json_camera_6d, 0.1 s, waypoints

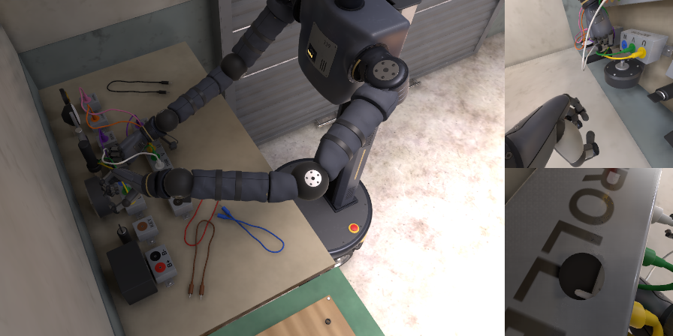R -461 -36 1441, -94 12 32, -10 80 -60, 0, tips 13 42 104, 18 62 107, 7 45 63, -10 43 56, -22 41 51. L -373 87 1134, -79 61 6, 51 71 -49, 11, tips 17 -29 106, 17 -65 108, 6 -44 74, -10 -40 66, -21 -39 60. Base. Camera 1214, 0 -57 -82
{"right": {"position": [-0.461, -0.036, 1.441], "rotation": [0.327, 0.594, 0.735, -0.103, 0.795, -0.598], "gripper": 0.000, "thumb": [0.013, 0.042, 0.104], "index": [0.018, 0.062, 0.107], "middle": [0.007, 0.045, 0.063], "ring": [-0.010, 0.043, 0.056], "little": [-0.022, 0.041, 0.051]}, "left": {"position": [-0.373, 0.087, 1.134], "rotation": [0.346, 0.351, 0.870, 0.512, 0.707, -0.489], "gripper": 0.011, "thumb": [0.017, -0.029, 0.106], "index": [0.017, -0.065, 0.108], "middle": [0.006, -0.044, 0.074], "ring": [-0.010, -0.040, 0.066], "little": [-0.021, -0.039, 0.060]}, "base": [0.000, 0.000, 0.000]}

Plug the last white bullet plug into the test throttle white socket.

{"right": {"position": [-0.460, -0.032, 1.439], "rotation": [0.341, 0.646, 0.683, -0.135, 0.753, -0.644], "gripper": 0.000, "thumb": [0.020, 0.059, 0.091], "index": [0.024, 0.033, 0.090], "middle": [0.007, 0.045, 0.065], "ring": [-0.010, 0.042, 0.058], "little": [-0.022, 0.040, 0.052]}, "left": {"position": [-0.379, 0.092, 1.136], "rotation": [0.352, 0.348, 0.869, 0.512, 0.706, -0.490], "gripper": 0.010, "thumb": [0.017, -0.029, 0.106], "index": [0.017, -0.065, 0.108], "middle": [0.006, -0.044, 0.074], "ring": [-0.010, -0.040, 0.066], "little": [-0.021, -0.039, 0.059]}, "base": [0.000, 0.000, 0.000]}
